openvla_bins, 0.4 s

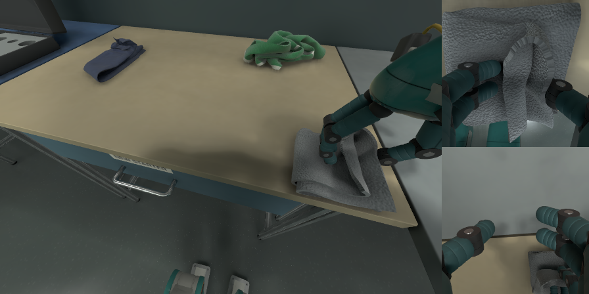R 391 -66 164, 0 59 81, -29 78 -56, 38, tips 0 -28 145, 12 27 147, -12 27 146. L 193 12 219, 0 59 81, 95 26 -19, 32, tips 0 26 145, 12 -21 146, -12 -24 147. Base. Head 15 54. Camera 373, 0 -59 -81

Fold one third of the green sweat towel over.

128 128 128 128 128 128 78 128 128 128 128 128 128 128 128 128 132 129 127 128 128 128 84 128 127 128 128 130 128 128 130 128 128 128 128 128 128
